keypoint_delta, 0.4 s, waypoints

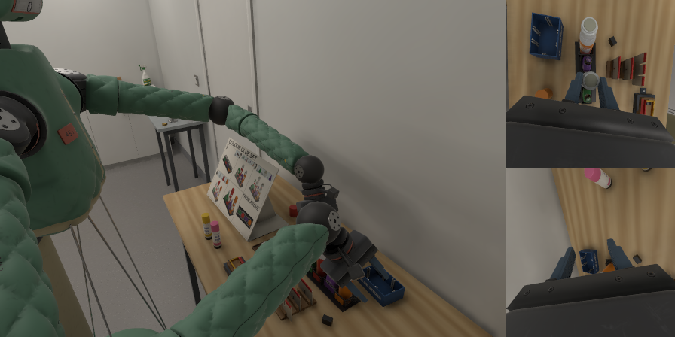R 228 547 500, 59 81 -4, -75 53 -40, 60. L 169 599 729, 14 87 -47, -96 -1 -30, 29. Base. Camera 756, -3 44 90, 100 7 0

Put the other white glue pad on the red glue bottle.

R500500500500500501500500501 L499511500512502503494501498 B500500500
